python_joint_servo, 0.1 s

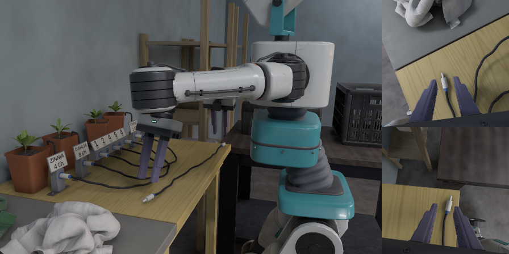R joints 78 69 -85 136 -104 105 -21, 313 -335 71, 0 -30 -95, -100 5 -1, 36. L joints 87 45 -95 123 -105 102 -32, 393 240 70, 11 31 -94, 95 -32 0, 36. Torso joints 327. Base. Camera 28 1024 413, 29 -93 -23, -95 -30 1
right.servo_j([1.363, 1.208, -1.484, 2.375, -1.824, 1.833, -0.372])
right.gripper.move(0.036)
left.servo_j([1.526, 0.789, -1.653, 2.143, -1.836, 1.780, -0.553])
left.gripper.move(0.036)
torso.move(0.327)
base.move(0.000, 0.000, 0.000)

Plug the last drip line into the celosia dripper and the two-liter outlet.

right.servo_j([1.331, 1.222, -1.501, 2.354, -1.829, 1.821, -0.302])
left.servo_j([1.509, 0.773, -1.675, 2.121, -1.834, 1.769, -0.471])
torso.move(0.332)
